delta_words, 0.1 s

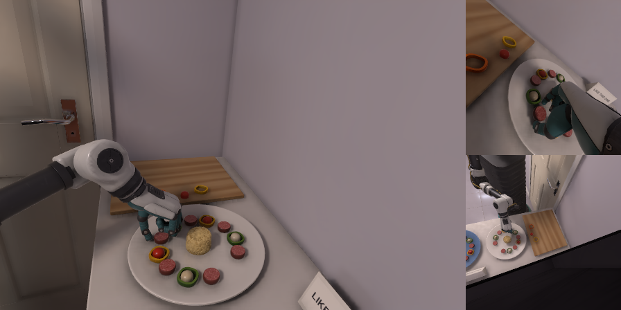R -119 407 465, 0 100 0, 94 0 34, 25, tips 15 19 125, 15 75 125, 6 43 74, -10 40 66, -21 39 60. Base. Camera 432, 4 39 92, 99 -11 0

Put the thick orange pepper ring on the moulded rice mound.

R up 4 open 1t500500500i500500500m500500499r500500500l500500500 B500500500
